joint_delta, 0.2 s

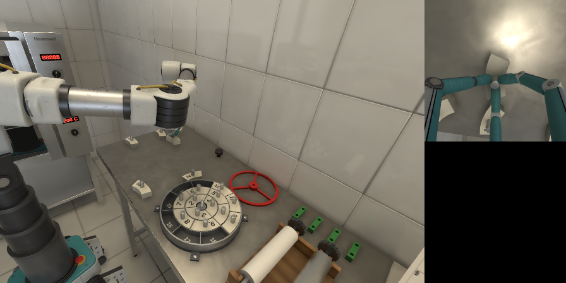R joints 83 40 -81 82 -98 93 71, 590 -171 61, 0 0 -100, -86 51 0, 9, tips 0 -12 199, 9 6 199, -9 6 199. Torso joints 368. Base. Camera 6 -819 543, 70 50 -51, 61 -79 7

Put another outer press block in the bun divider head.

R535528517522526543469491t500509497i489493495m511493496 B500500500
